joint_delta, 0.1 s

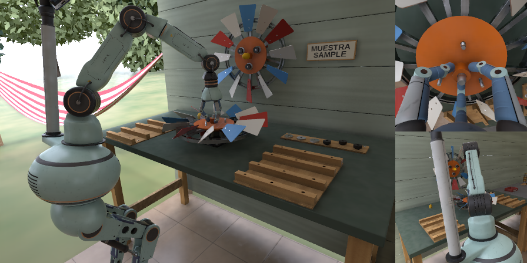R joints 37 25 93 7 53 16, 402 -313 99, 0 -1 -100, 55 -84 1, 32, tips 0 -22 146, 21 13 146, -22 13 146. Torso joints 200. Base. Camera -437 -1000 390, 69 65 -31, 67 -74 -6

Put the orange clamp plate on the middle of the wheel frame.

R501496498500506500518t500490500i508504500m493504500 B500500500
